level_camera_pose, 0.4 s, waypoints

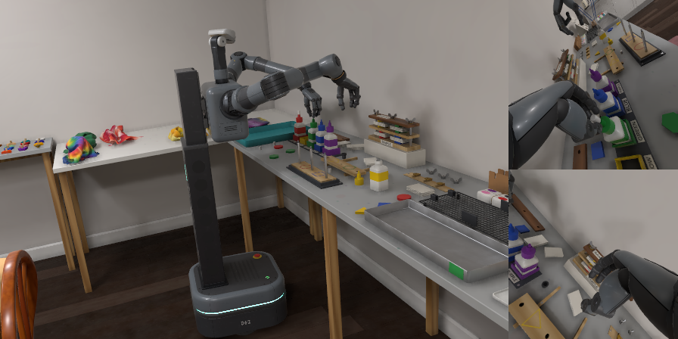R 373 399 2120, 1 100 0, 82 0 57, 44, tips 17 17 123, 26 77 125, 6 77 124, -13 40 67. L 253 492 2473, 1 100 0, -57 1 82, 15, tips 16 -30 123, 25 -62 124, 6 -62 124, -13 -42 58. Base. Camera 669, -3 29 96, 100 10 0
R593600780501600500582500557044t500500500i500500500m500500500r500500500 L563623868501600500443501582015t500500500i500500500m500500500r500500500 B500500500

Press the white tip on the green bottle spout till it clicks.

R593600780501600500582499558044t500499500m500501500 L563618868500600500443500582001t501492500i499509500m500507500r500501508
